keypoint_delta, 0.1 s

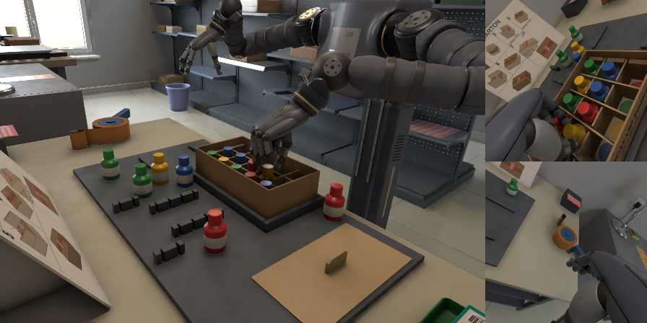R -127 195 1141, 0 100 0, -91 0 -41, 96, tips 15 -12 123, 21 106 124, 4 106 125, -13 107 122, -28 104 102. L 60 294 639, -2 100 -1, 99 2 15, 9, tips 15 -29 124, 15 -62 125, 7 -45 63, -10 -43 56, -22 -42 51. Base. Camera 386, 1 41 91, 100 -3 0

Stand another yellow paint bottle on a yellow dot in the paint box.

R500500500 L500507500491499498509499501t501489497i502511497m500500500r500500500l501501501 B500500500
